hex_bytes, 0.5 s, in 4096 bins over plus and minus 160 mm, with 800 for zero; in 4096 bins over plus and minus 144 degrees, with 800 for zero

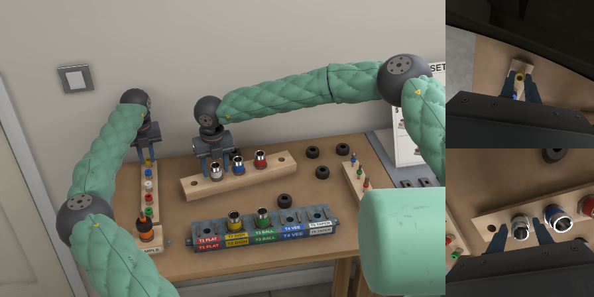R -86 974 1103, 0 100 0, 96 0 28, 53. L -303 994 1194, 0 100 0, 97 0 23, 20. Base. Camera 1041, -4 63 78, 100 7 0

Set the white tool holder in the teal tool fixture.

7F78018077FE7FE800FEE800800800800800800FFF800800800
